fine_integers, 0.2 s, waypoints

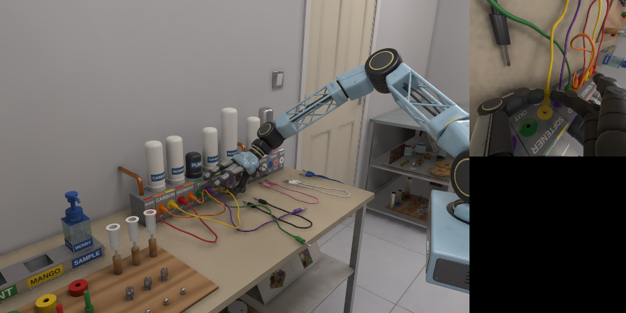R 846 -96 850, 40 62 -68, 18 68 72, 8, tips 0 -18 158, 30 93 177, 0 13 160, -30 93 177. Base. Camera 244 987 1415, 43 -84 -33, -89 -46 0
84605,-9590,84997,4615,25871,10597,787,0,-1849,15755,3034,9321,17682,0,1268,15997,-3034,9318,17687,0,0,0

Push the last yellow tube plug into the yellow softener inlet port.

85076,-9636,84804,4617,25884,10590,0,0,-782,15189,3034,9324,17674,0,-432,15043,-3034,9323,17678,-5,0,3
